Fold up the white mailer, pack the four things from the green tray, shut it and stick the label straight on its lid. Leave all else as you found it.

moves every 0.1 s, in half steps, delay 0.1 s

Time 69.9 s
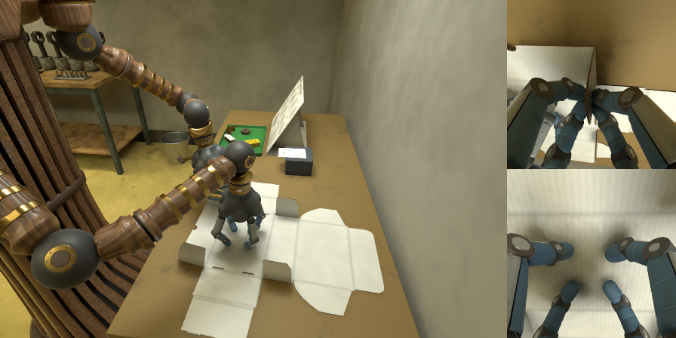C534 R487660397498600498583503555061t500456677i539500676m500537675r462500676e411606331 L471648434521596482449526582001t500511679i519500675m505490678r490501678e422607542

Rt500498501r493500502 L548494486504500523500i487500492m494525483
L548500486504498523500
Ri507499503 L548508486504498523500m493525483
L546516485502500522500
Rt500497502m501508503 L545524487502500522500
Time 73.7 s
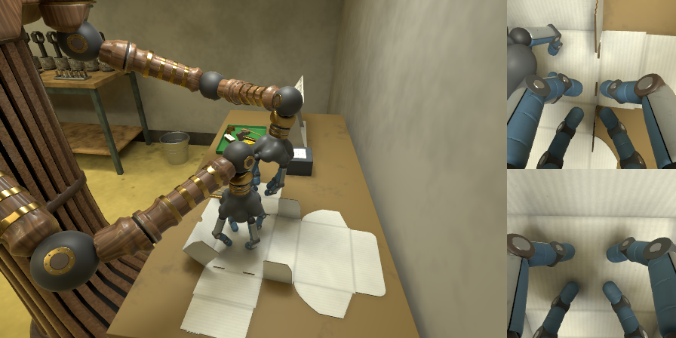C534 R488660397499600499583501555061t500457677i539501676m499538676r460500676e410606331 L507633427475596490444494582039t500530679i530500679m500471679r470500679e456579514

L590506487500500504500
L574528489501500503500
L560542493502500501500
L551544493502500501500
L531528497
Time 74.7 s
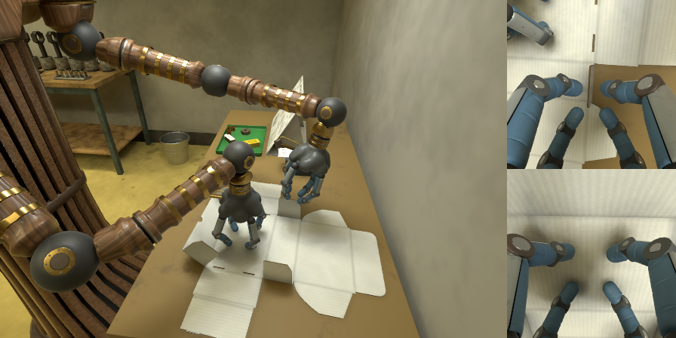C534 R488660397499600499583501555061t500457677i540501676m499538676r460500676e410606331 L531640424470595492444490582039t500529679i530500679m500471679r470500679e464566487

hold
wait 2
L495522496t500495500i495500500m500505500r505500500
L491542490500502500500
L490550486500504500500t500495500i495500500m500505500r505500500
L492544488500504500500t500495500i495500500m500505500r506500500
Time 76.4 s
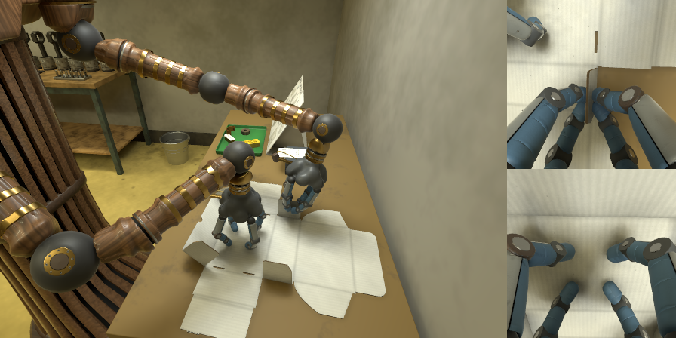C534 R488660397499600499583501555061t500457677i540501676m499538676r460500676e410606331 L529650421472596492446491584008t500514679i514500681m501486680r486501681e463571483

L469482508495500483500t500481489i475501482m500528481r528499481
L463482508494500481500t500483489m499526482r526499482
L456482509493500478500
L450486509492500476500i477502483m498525483r524499483
L445494510492500476500r524499484
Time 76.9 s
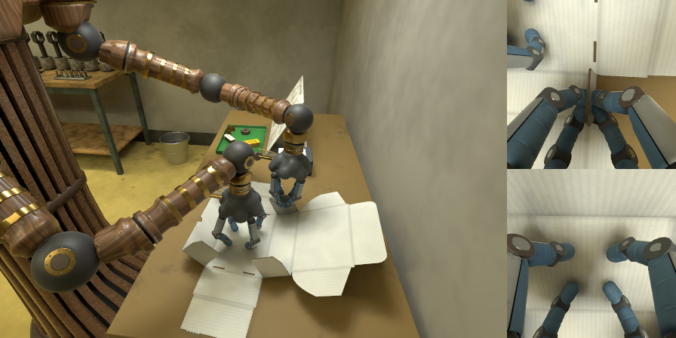C534 R488660397499600499583501555062t500457677i540501676m499538676r460500676e410606331 L521647423492599488445506584003t500511678i512499678m501488678r489500678e458579507

L445500510494502476500
L446508508494502476500e461536560
L449516507493500478500i477504484e458536555
L450524507493500478500
L452532508494502476500
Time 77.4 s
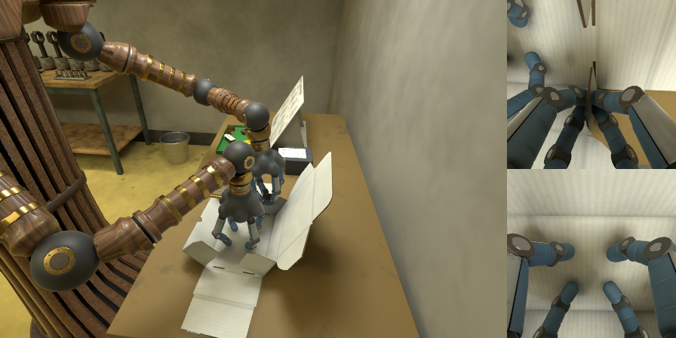C534 R488660397499600499583501555062t500457677i540500676m499538676r460500676e410606331 L509648426519597482449525582002t500511677i512499678m502489678r490501678e446589527

L457536506495502479500
L471526502496502488500m497524484r523497485
hold
hold
R496492499 Li476505484
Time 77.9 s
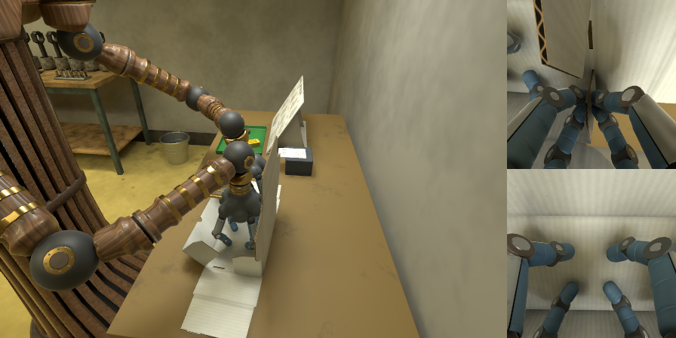C534 R488660397499600499583501555062t500457677i540500676m499538676r460500676e410606331 L503652427533592478454536581002t500511677i512499678m502489678r489501678e435599536

R496454494506502496500e500492483
R490420475518514492500t500497501i505500501m501506501r496500501e484484445
R479404452531528490500i503500500m500504500r496500501e454498428
R473404435540536489500t500498500m500503500e422528435
R470414425547540490500e403550451 Li476505483m496524484r523496485
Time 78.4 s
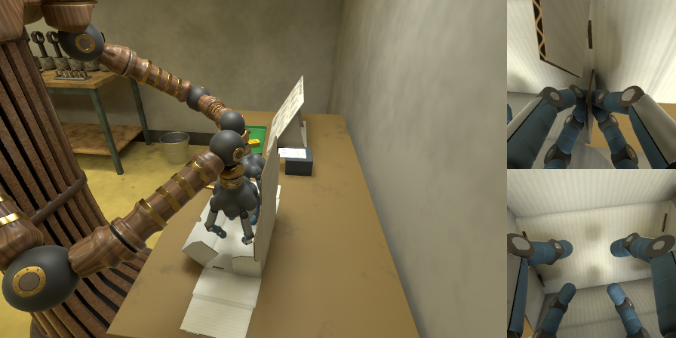C534 R486643391506599515590488542076t500452679i548500679m500548678r453500679e406605321 L503652427532592478454535582002t500511677i512499678m502489678r490501678e436599536

R467440411550540493500t500499500i501500500e386566468
R463466399551540495500e374574488
R459496393553538501500e372576510
R457518390554536503500e380572530
R461540392555534506500e395564546 Li476506483m495524484r523495485
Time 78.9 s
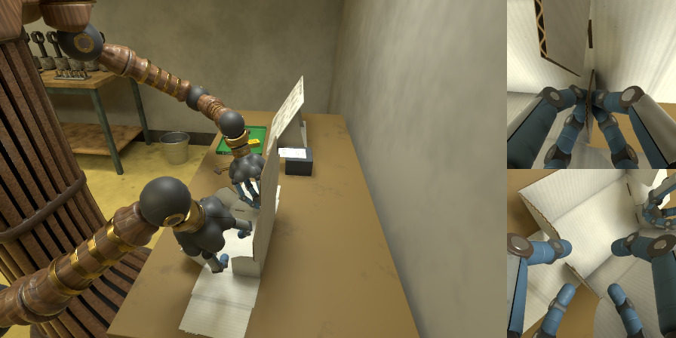C534 R477632366523581554597475497077t500451679i549500679m500548679r452500679e374623314 L503652427532592478454535582002t500511677i512499678m502489678r490501678e435598536

R465552404551530506500e417550550 L498508499
R478536445531518503500
R492512482
R498500499499500502500
Li475507482
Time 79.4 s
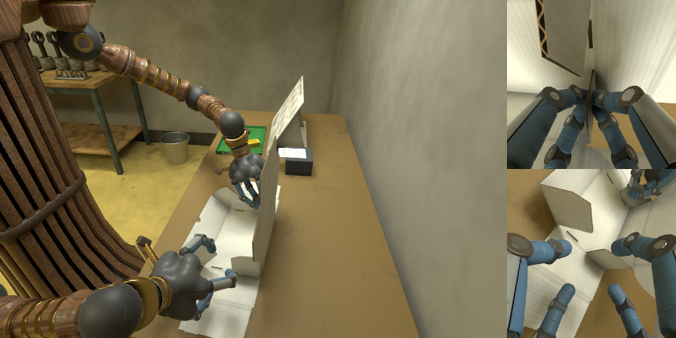C534 R472640350532563571595482472077t500451679i549500679m500548679r451500679e355634324 L503652427532592478454535582002t500511677i512499678m502489678r490501678e435598536

Rt500484500i511500500m500512500r504500500
R499500502t500475502m500516502
Rt500475501m500516502
Rt500475499m500516501 Lm494524484r522494485
Rt500474497m500517500
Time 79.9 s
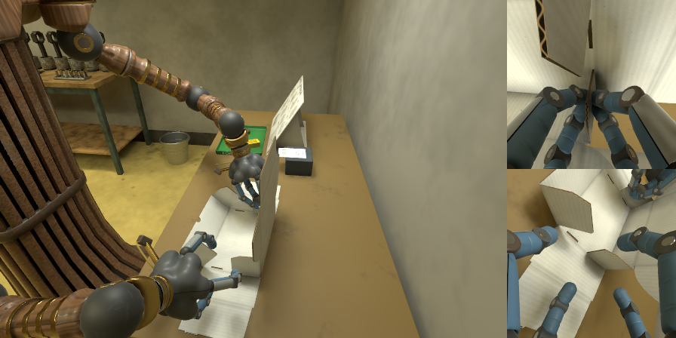C534 R472640350532563571595483473119t500426680i559500679m500564680r455500679e355634324 L503652427532592478454535582002t500511677i512499678m502489678r490501678e435598536

Rt500475495m500517500
Rt500475493m500517499
Rt500479493m500517498
Rt500485495m500517497 Lt501485490i475508482m493524484r522493485
Rt500490497m500517496
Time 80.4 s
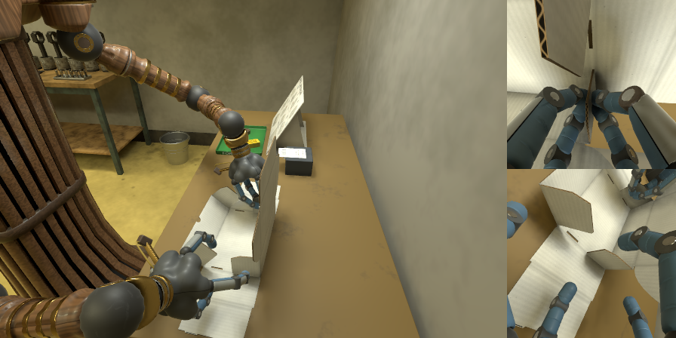C534 R472640350532563571595483473183t500387672i560500679m500590679r455500679e355634324 L503652427532592478454535582002t500511677i512499678m502489678r490501678e435598536

Rt500492498m500516496
Rt500493498m500516495
Rt500493498m500516494
Rt500493498m500516493
Rt500493497m500515493
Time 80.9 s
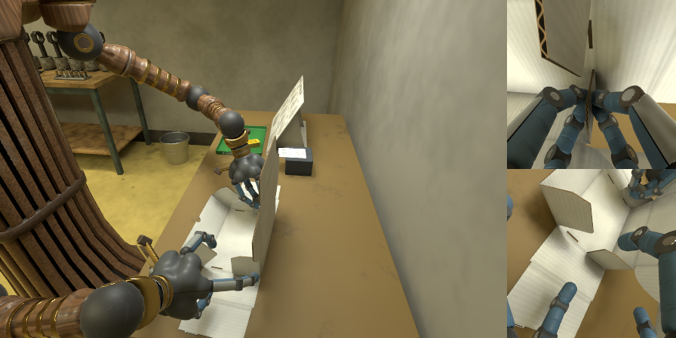C534 R472640350532563571595483473195t500374668i560500679m500615672r455500679e355634324 L503652427532592478454535582002t500511677i512499678m502489678r490501678e435598536

Rt500493497m500511495 Lt501485491i475509482r522492486
R499498502t500493496m500508496
Rt500494497m500506498
Rt500494496m500505498
R497500501t500495497m500505498
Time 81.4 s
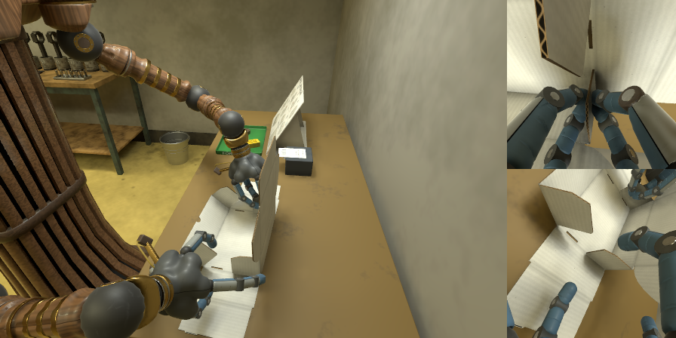C534 R472640351532563571595483473195t500363663i560500679m500631665r455500679e355634324 L503652427532592479454535582002t500511678i512499678m502489678r490501678e435598536

Rt500495496m500505497
R500512513t500497498m500505497
R502532530t500500499m500504498 Lt501485490i474510481m492524484r522491486
R503542544500498500500t500503502
R504540546
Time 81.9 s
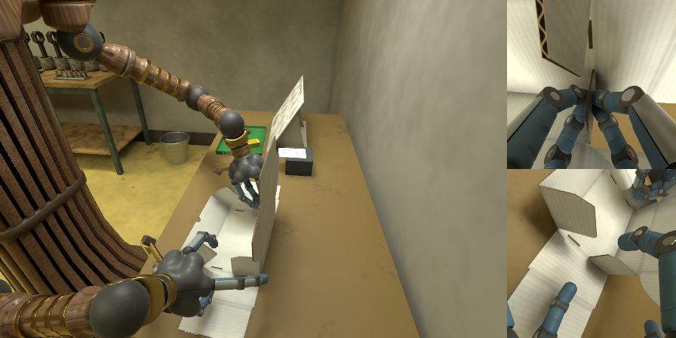C534 R472645355531563571595483473195t500358659i560500679m500637662r455500679e355636327 L503652427532592479454535582002t500511678i512499678m501489678r490501678e435598536

R507530545498498499500t500503502
R509516544500498500500t500501500
R509510538500498500500t500499499
R508510531500498500500t500499499
R507512522499498502500t500501500
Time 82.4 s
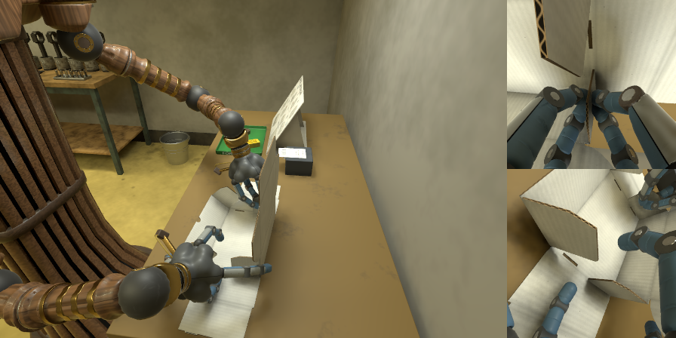C534 R475651366530563571595483475195t500361661i560500679m500638662r455500679e355638333 L503652427532592478454535582002t500511677i512499678m501489678r490501678e435598536

R503514510501498503500t500502501 Lt501484490i474511481m491523485r521490486
R500514504r494499502
Rr488499503
Rr484497504
hold
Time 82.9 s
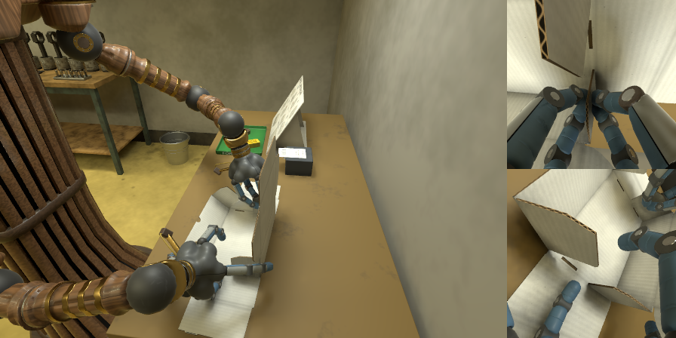C534 R475653368528565571596484476195t500363662i560500679m500638662r463501677e357638333 L503652427532592479454535582002t500511677i512499678m501489678r490501678e436598536

Rr484496504
Rt500515511r484495504
Rt500524514
Rt500524513r484494503 Lt501484490i474512480m490523484r521489486
Rt500524510 Lt501484490
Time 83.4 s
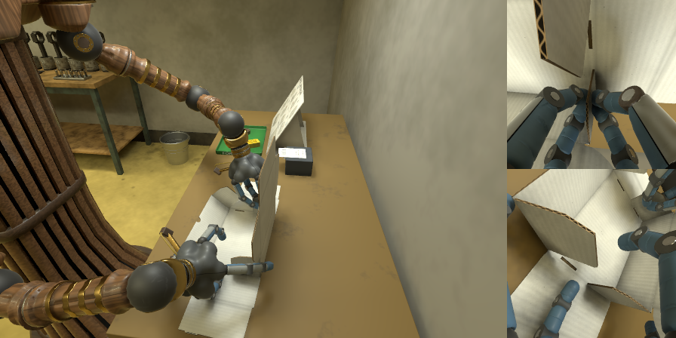C534 R475652368528565571596483477195t500381674i560500679m500638662r461500678e357637332 L503652427532592478454535582002t500511677i512499678m501489678r490501678e435598536

Rt500520507r484495503 Lt501484490
Rt500519505 Lt501484490
Rt500520504 Lt501484490m490523485
Rt500520503r484496503 Lt501484490
Rt500519501 Lt501484490
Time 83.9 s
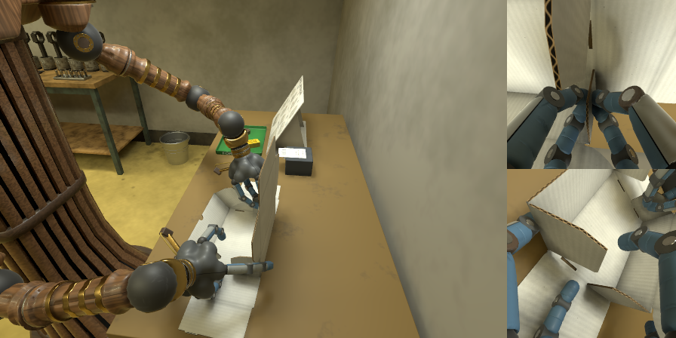C534 R475652368528565571596483477195t500409683i560500679m500638662r461500678e357637332 L503652427532592479454535582002t500511678i512499678m501489678r490501678e436598536

Rt500513499 Lt501484490
Rt500506498 Lt501484490
Rt500502496r484495503 Lt501484490
Lt501484490m489523485
R502512505503500510500e514490480 Lt501484490
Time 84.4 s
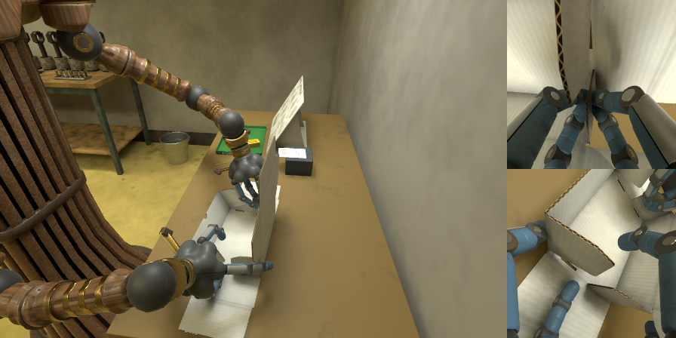C534 R475652368528565570596483477195t500419680i560500679m500638662r461500678e357638332 L503652427532592478454535582002t500511678i512499678m501489678r490501678e436598536

R509514510497498525500 Lt501484490
R513516511496496535500 Lt501484490r521488487
R514518514495496537500 Lt501484489r521488486
R510518512498496529500 Lt501484489
R504514512503500516500 Lt501484490
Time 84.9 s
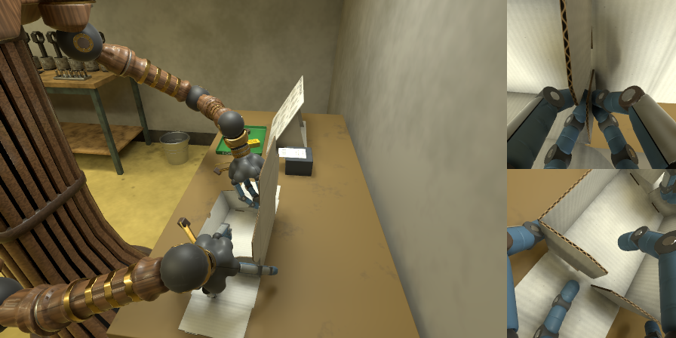C534 R478654369510576564598504480195t500417679i560500679m500638662r462499678e369629322 L503652427532592479454535582002t500511677i512499678m501489678r489501678e436599536

Lt502484490
Lt502484490r521487486
Lt502484490
R497512508t500524500m500489508r488502503 Lt502484490
Rm500485509r484503504 Lt502484490
Rt500521500m500485509r484503504 Lt502484490
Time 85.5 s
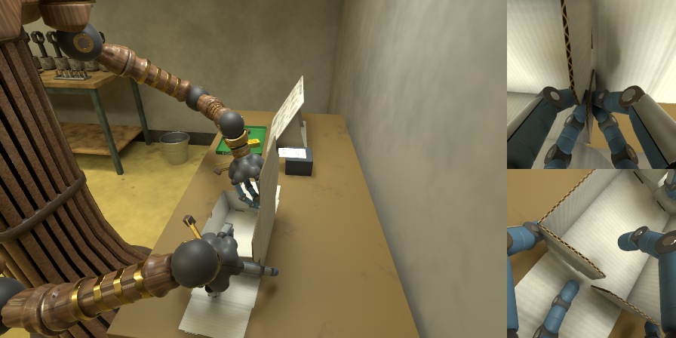C534 R478654369506577563598508481188t500425680i560500679m500633666r462500677e373627320 L503652427532592479454535582002t500511677i512499678m501489678r489501678e436599536

Rm500484508 Lt502484490
Rm500484507r484498504 Lt502484490
Rm500484507r484496504 Lt502484490
Rm500487504r484494503 Lt502484490i474512481m488523485
Rm500484505r484493503 Lt502484490
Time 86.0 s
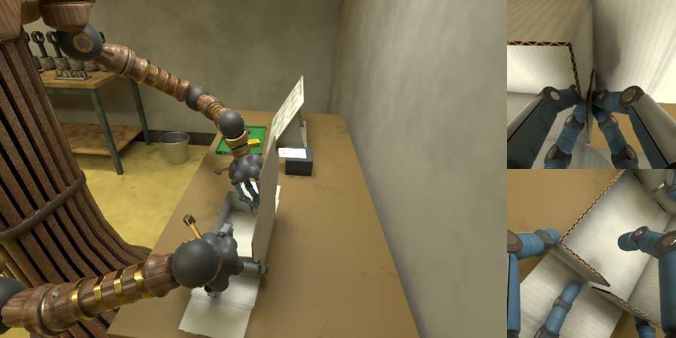C534 R477654369506577563598509481160t500433680i560500679m500613676r461502677e373627320 L503652427532592479454535582002t500511677i512499678m501489678r489501678e436599536

Lt502484489
Rr493499502 Lt502484489
Rr489500503 Lt502484489
Rr486500504 Lt502484490
Rr484500504 Lt502484490
L500500500500500500500t502484490
Lt502484490
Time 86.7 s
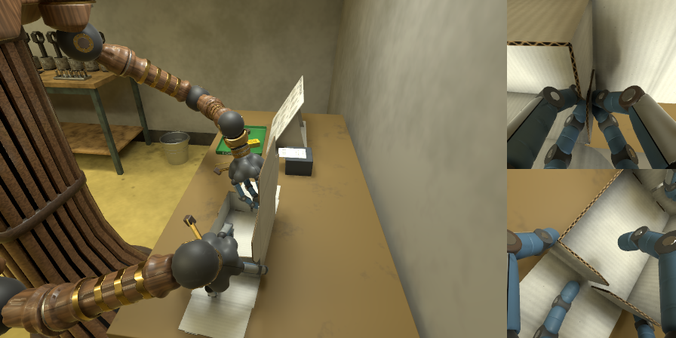C534 R478654369506577564598508480159t500431680i560500679m500610677r461500677e373627320 L503652427532592479454535582002t500511677i512499678m501489678r489501678e436599536

Lt502484490m488523484
Lt502484490
L498498499500500500500t502484490
Lt502484490
L497500501t502484490
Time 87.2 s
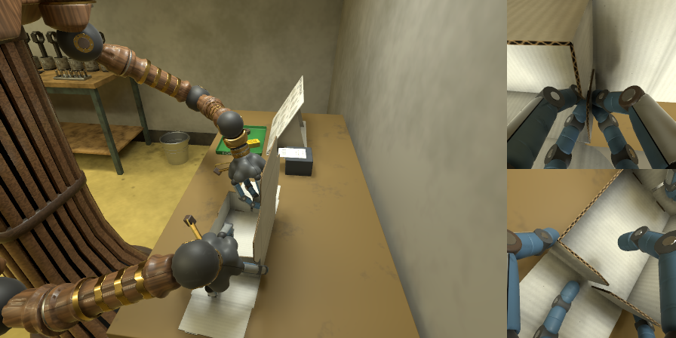C534 R478654369506577564598508480160t500431680i560500679m500611677r461500677e373627320 L503652427534592479454535581002t500511678i512500678m501489678r489501678e435599536

Li475513481m487523484
Lt500489493i482508487m492517490r515492491
Lt500497498i495504497m496504497r504496498
Lt500502500i502501500m499498500r498499500
Lt500503500i502501500m498497500r497499500
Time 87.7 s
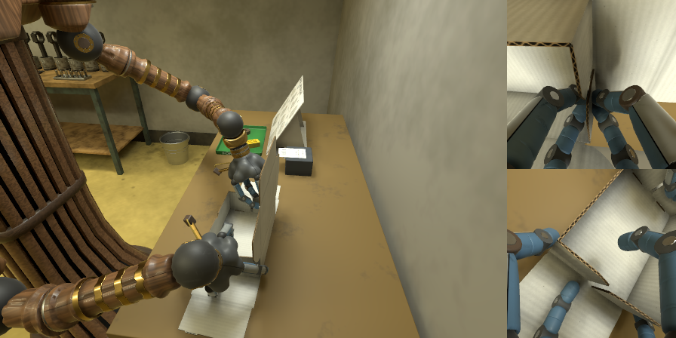C534 R478654369506577564598508480160t500431680i560500679m500611677r461500677e373627320 L503652427533592479454535582004t500512678i513499678m502488678r489501678e435599536

Lt500503500i502502500m498497500r497499500
Lt500503500i502501500r497499500
Lt500506500i506501500m499493500r492499500
Lt500513500i514500500m499486500r485499500
Lt500516500i517500500m500483500r482499500
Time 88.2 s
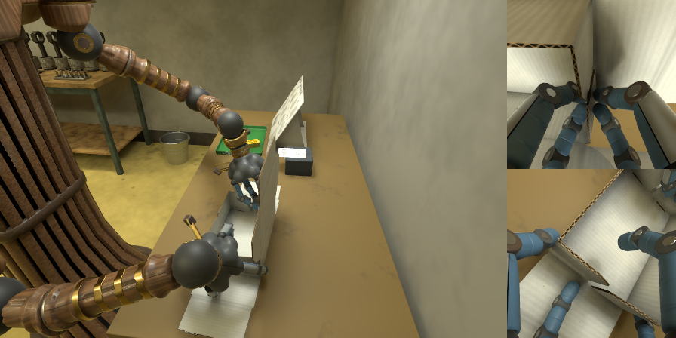C534 R478654369506577564598508480159t500431680i560500679m500610677r461500677e373627320 L503652427533592479454535582017t500518678i518500678m500482678r482500678e435599536

Lt500518501i518500501m500482501r482500501
Lt500517501i518500501m500482501r483500501
Lt500514501i515500501m500484501r485500501
hold
Lt500504500
